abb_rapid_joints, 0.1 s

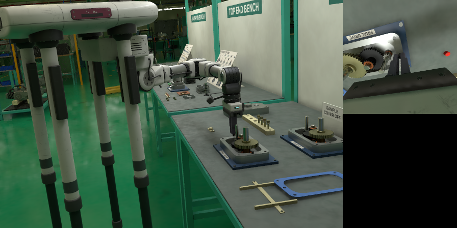R joints -16 89 91 129 91 90 92, 486 -282 887, 0 0 -100, 43 90 0, 7. Torso joints 636. Base. Camera -461 -1304 1309, 53 82 -23, 83 -56 -9
MoveAbsJ [-15.6,89.1,90.7,129.1,91.4,89.8,92.0], vmax, fine, tool0;
g_MoveTo 6.6;
Set_torso [636.5];
Set_base [0.0,0.0,0.0];

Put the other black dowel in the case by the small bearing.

MoveAbsJ [-15.7,88.9,91.2,128.8,91.9,89.6,92.2], vmax, fine, tool0;
g_MoveTo 0.4;
Set_base [0.0,0.2,0.0];
